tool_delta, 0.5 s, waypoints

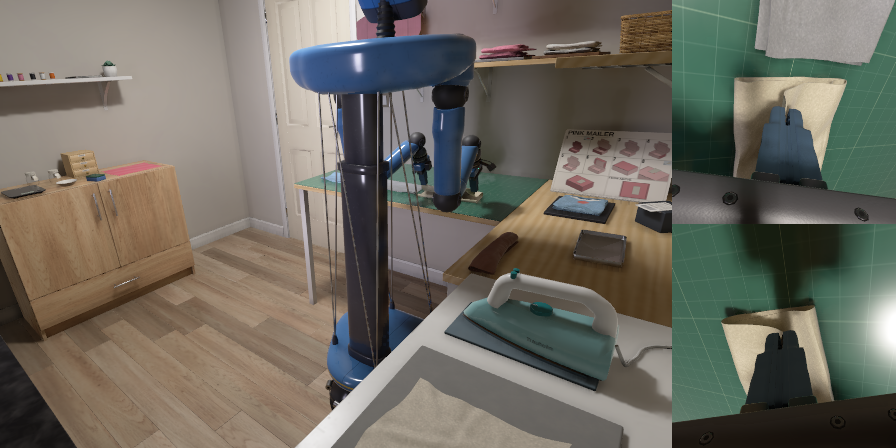R 580 513 1685, 22 93 29, -57 37 -74, 2. L 389 512 1830, 22 93 29, 57 -37 74, 2. Base. Camera 1380, -2 36 93, 100 6 0

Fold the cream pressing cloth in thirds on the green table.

R500526511496500500501 L500474511504500500498 B500499500
